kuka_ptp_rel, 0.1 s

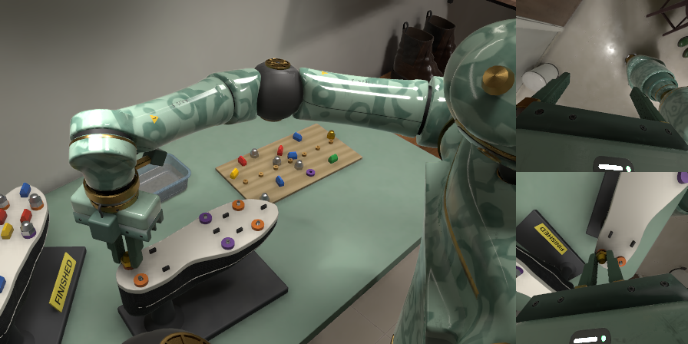R joints 103 1 -82 62 -133 121 114, 564 22 186, 0 1 -100, -100 8 0, 18. L joints 126 13 70 109 23 116 14, 202 580 300, 0 0 -100, 0 -100 0, 110. Torso joints 259. Base. Camera 273 466 787, 16 -74 -66, -97 -23 2

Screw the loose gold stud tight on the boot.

R: PTP_REL {A1 -0.97, A2 -0.25, A3 1.73, A4 -0.05, A5 -2.75, A6 1.67, A7 10.82}
R: GRIP(0.0)
